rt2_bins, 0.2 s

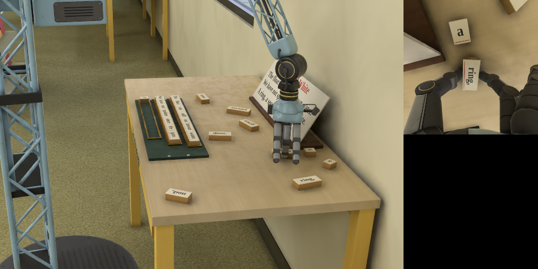R 720 -274 28, -2 -4 -100, -44 -89 4, 34, tips 0 -30 176, 30 125 157, 0 28 178, -30 124 157. Base. Camera -131 -1734 754, 33 87 -38, 94 -35 2

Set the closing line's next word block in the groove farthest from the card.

0 128 128 128 128 128 128 223 128 127 128 128 127 128 128 126 127 128 128 128 128 128 128
